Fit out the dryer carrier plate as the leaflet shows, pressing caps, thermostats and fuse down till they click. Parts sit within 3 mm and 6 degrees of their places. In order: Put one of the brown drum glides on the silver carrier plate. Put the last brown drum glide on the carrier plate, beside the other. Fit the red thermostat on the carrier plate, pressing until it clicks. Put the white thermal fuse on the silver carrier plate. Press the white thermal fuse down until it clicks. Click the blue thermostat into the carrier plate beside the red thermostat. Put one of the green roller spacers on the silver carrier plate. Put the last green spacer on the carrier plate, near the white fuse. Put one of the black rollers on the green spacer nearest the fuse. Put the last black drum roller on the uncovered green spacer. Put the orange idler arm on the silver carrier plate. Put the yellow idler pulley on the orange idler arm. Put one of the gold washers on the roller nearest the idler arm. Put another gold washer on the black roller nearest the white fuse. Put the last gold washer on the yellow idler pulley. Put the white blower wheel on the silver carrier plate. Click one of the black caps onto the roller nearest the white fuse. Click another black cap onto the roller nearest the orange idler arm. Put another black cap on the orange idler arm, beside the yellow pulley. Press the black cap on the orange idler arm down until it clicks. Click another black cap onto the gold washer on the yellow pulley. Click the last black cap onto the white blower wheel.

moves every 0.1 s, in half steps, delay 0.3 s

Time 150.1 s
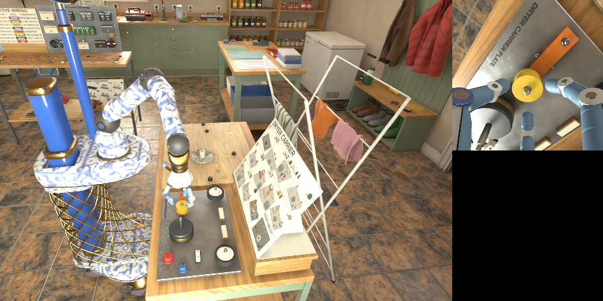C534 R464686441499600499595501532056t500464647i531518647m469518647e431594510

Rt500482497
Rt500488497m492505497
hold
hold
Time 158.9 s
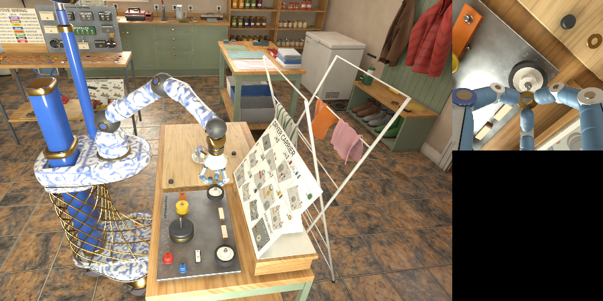C534 R496682463500600500595500532022t500481633i517508633m484509632e439602520

R500528502
R500520500
R500516498
R500514500
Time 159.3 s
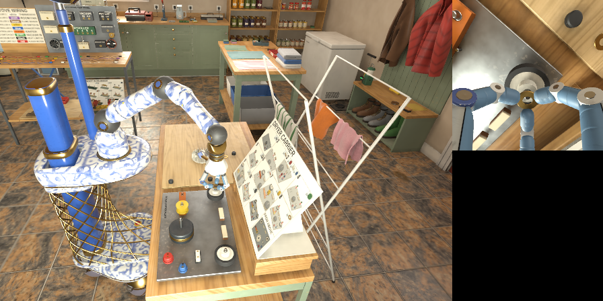C534 R496689464499600502595500532022t500481633i517508633m484509632e441604519

hold
hold
hold
Rt500502499i496498497m504499498
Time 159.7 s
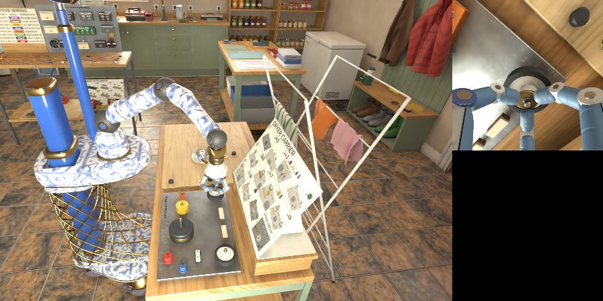C534 R496692463499600502595500532022t500481632i517508633m484509632e442606518

Rt500501500i498499499m501499499
Rt500499500i501500500m499500500
Rt500498500i501501500m499501500
Rt500497500i502501500m498501500
Rt500497500i503502500m497502500
Ri503502500m496502500
Rm496502500
Rt500499500
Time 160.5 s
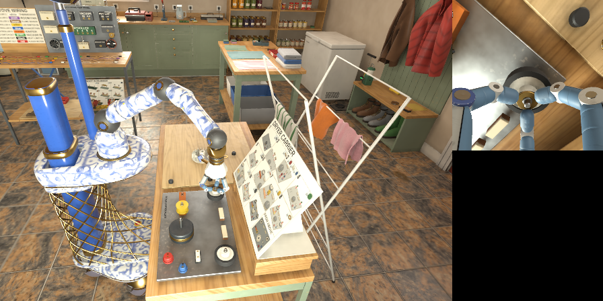C534 R496692463500600502595500532025t500478633i518509633m483509632e442606519

Ri501501500m499501500
R500496500
R500480500500498500500i500501500
R499460506500496500500i500501500
R499444534500492500500
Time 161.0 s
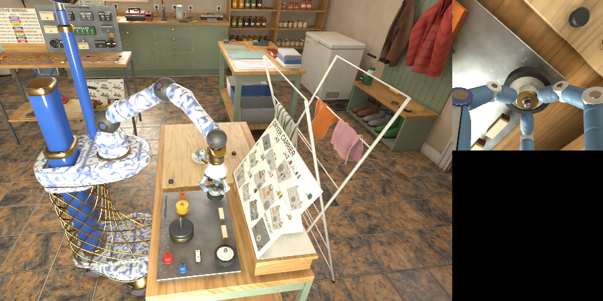C534 R496692463500600502595500532031t500477632i520511633m479511632e442606519

R499440569500486500500e476460551
R501456606498482500500e472458572
R504482624498480500500e471464578
R516498612500482502500
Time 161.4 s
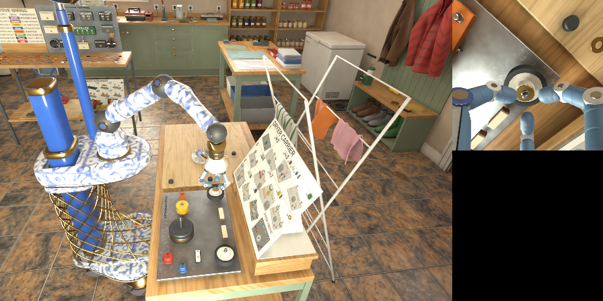C534 R496685466500600502594500535031t500476633i520512633m479511632e439602521

R531508586500484502500
R540536555500486500500
R539562537500486500500
R527562519500488500500
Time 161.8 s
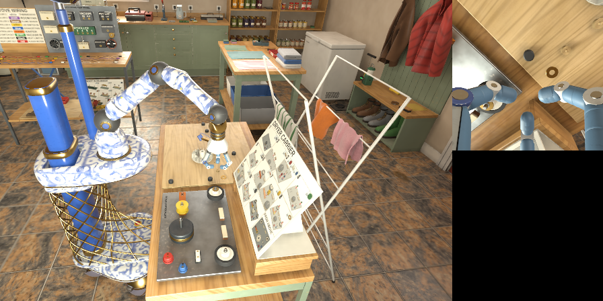C534 R498679489500600500588500547032t500476633i521512633m479511632e434595535

R515544508500492498500
R506522503
hold
hold
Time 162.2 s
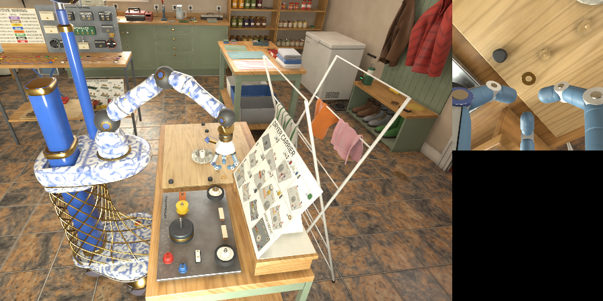C534 R506691498499600500583501556032t500476633i521512633m479511632e439602537

hold
hold
hold
R496516499
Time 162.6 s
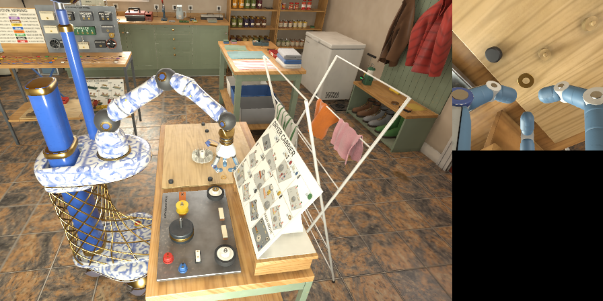C534 R506692498500600500582500557032t500476633i521512633m479511632e440602537

R494534499
R492548499e513520506
R494550501
R496538501
R498522500500500500500t500503500i497499500m502499501
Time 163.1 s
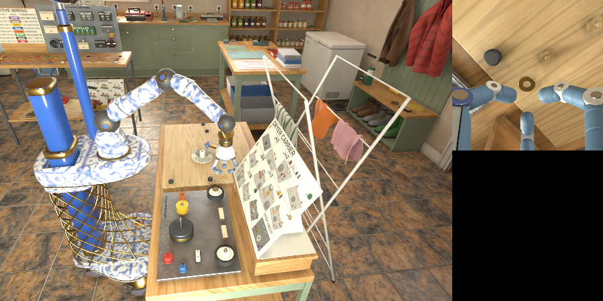C534 R506696498500600500582500557032t500476633i521512633m479511632e440603537

R500510500t500505500i495497500m504498501
Rm504498500
Rt500504500i496497500m505498500
Rt500503500i495497500m505498500
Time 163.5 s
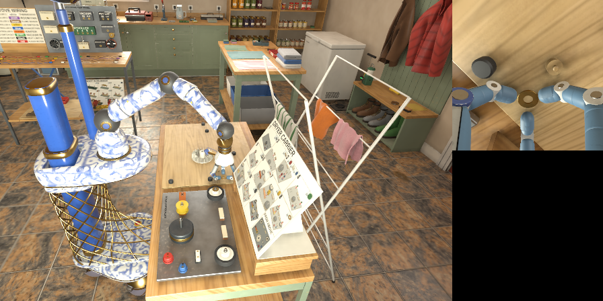C534 R505704498500600500582500557031t500477633i520512633m479511632e442606538

Rt500503500i498499500m502499500
Rt500500499i497499498m503499498
Rt500502497i495497496m505497496
hold
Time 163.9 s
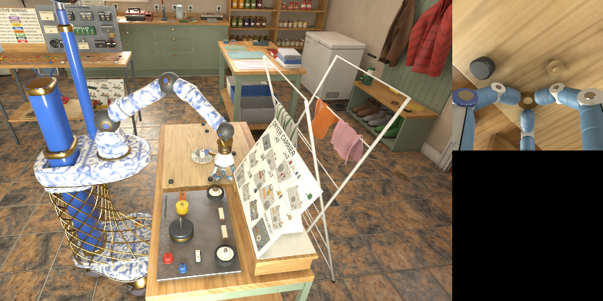C534 R505704498500600500582500557022t500481633i516509633m483509633e442607538

R498494500
R498484500i495498497
R500470500500502500500
R500454500500504500500
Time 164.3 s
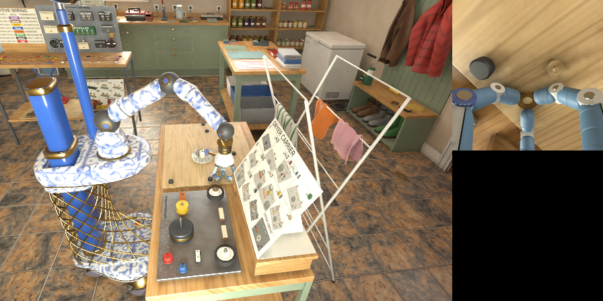C534 R505704498500600500582500557022t500481632i516508633m483509633e442607538

R498424498500510500500
R495402495500516500500
R482404485500518500500
R470426473500516502500e474466498
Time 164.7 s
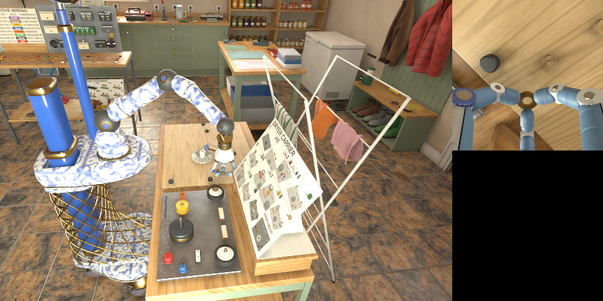C534 R505697498500600500584500555022t500481632i516508633m484509633e441604538

R467458452502516502500e486482488
R473484431500516502500e501496472
R486498400500518500500e516514450
R497500380500520500500e530532430
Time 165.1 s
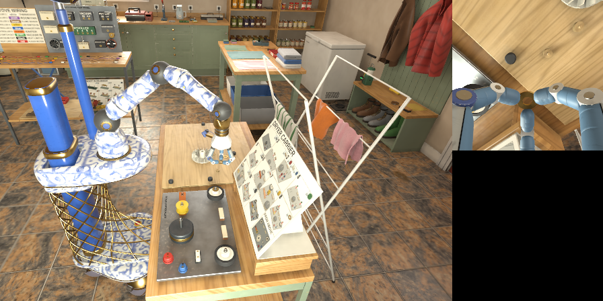C534 R500679494500600500590500544021t500481632i516508633m484509633e434595538

R507502367500522500500e534544414
R509506368500522500500e531552408
R509510380500520500500
R508514398498518500500
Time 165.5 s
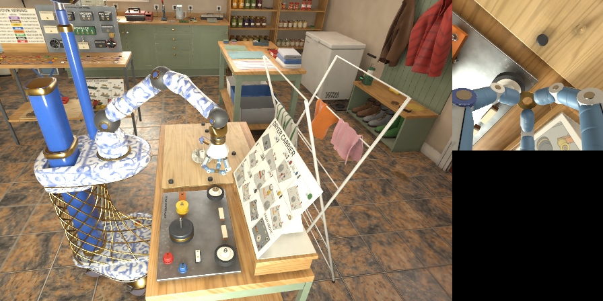C534 R497678472500600500595500531021t500481632i516508633m484509633e437598528

R508514428498512498500
R505512456498508498500
R502506478
hold
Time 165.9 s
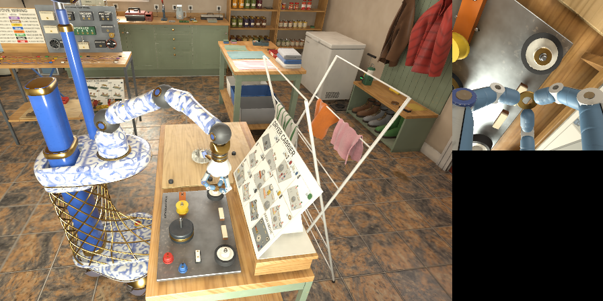C534 R499680449499600500598501518021t500481632i516508633m484509633e442609509

hold
hold
hold
hold
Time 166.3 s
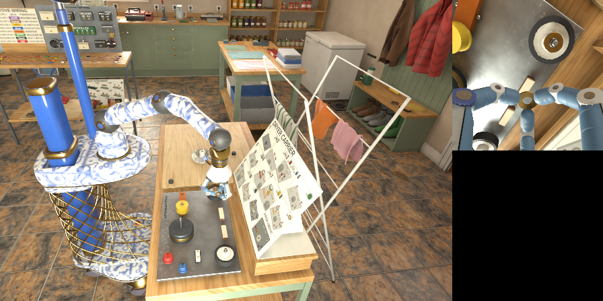C534 R499681445499600500599501516021t500481632i516508633m484509633e442613503

B500495500
B500487500
B500477500
B499468499
B499460500
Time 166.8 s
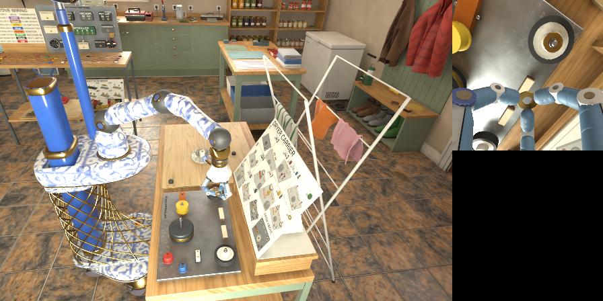C534 R499681444500600500599500516021t500481632i516508633m484509633e443613501

B499455500
B499451499
B499448499
B499447500
